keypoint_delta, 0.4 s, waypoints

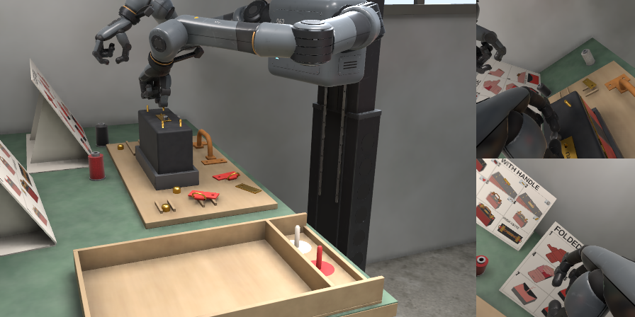R -366 234 1543, 0 100 0, -93 0 -37, 9, tips 17 29 107, 25 64 109, 6 44 75, -13 40 67. L -212 327 1400, 1 100 0, 55 -1 -84, 1, tips 17 -32 107, 25 -56 109, 6 -44 66, -13 -42 58. Base. Camera 519, 0 32 95, 100 -1 0

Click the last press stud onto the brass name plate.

R501499500504501501496501498t500500501i500500500m500500500r500500500 L501502498496500504501500496t501497499i500503499m500500500r500500500 B500500500
